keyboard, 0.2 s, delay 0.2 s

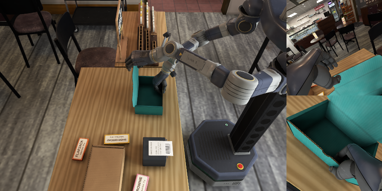R 118 1019 898, 28 95 -13, -95 27 -14, 0, tips 17 40 124, 21 54 126, 5 52 124, -12 48 122, -28 50 109. L -38 719 805, -28 92 28, 95 31 -7, 24, tips 15 -27 124, 21 -66 125, 4 -66 125, -12 -67 122, -27 -69 109. Base. Camera 1843, 0 76 65, 100 0 0

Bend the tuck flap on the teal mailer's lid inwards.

L> f10 w1 x1
